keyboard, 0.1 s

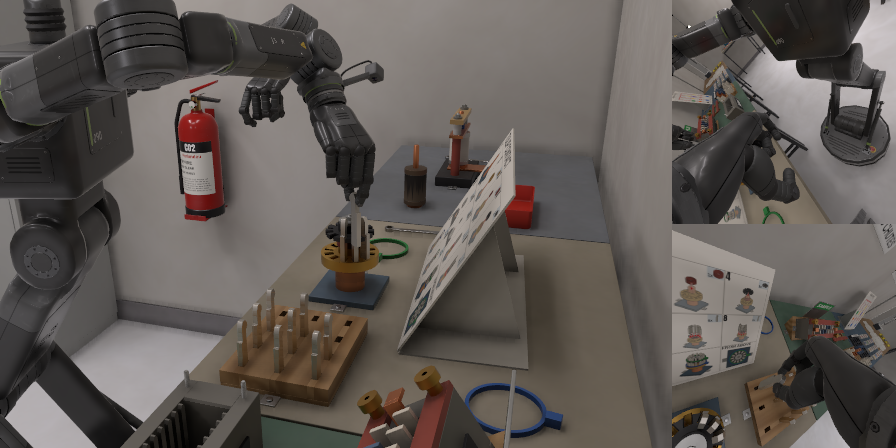R 24 303 921, 0 100 -1, 45 -1 -89, 3, tips 15 33 124, 17 60 126, 7 44 64, -10 41 57, -21 41 52. L -154 278 1315, 0 100 0, 55 0 83, 30, tips 16 -16 107, 16 -78 108, 6 -43 74, -10 -40 66, -21 -39 59. Base. Camera 1430, 0 36 93, 100 1 0

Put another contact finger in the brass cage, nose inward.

R> d6 r8 w25 q8 x3
